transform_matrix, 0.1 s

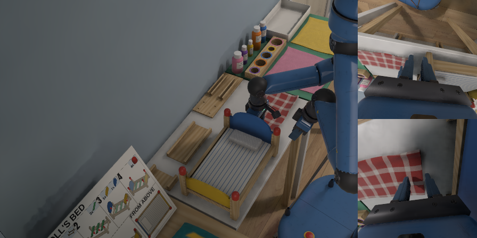R 398 148 28, 1 -8 -100, -14 99 -8, 40. L 230 152 101, 34 6 -94, -18 98 0, 22. Base. Camera -254 1136 1312, 52 -46 -72, -72 -68 -9
right matrix: -0.990 -0.139 0.009 0.398 -0.140 0.987 -0.078 0.148 0.002 -0.078 -0.997 0.028; gripper: 0.040
left matrix: -0.924 -0.181 0.336 0.230 -0.171 0.984 0.059 0.152 -0.341 -0.003 -0.940 0.101; gripper: 0.022
base: 0.000 0.000 0.000

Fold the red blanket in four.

right matrix: -0.990 -0.139 0.011 0.398 -0.140 0.987 -0.075 0.148 0.000 -0.076 -0.997 0.019
left matrix: -0.924 -0.181 0.336 0.229 -0.171 0.984 0.059 0.152 -0.341 -0.003 -0.940 0.101
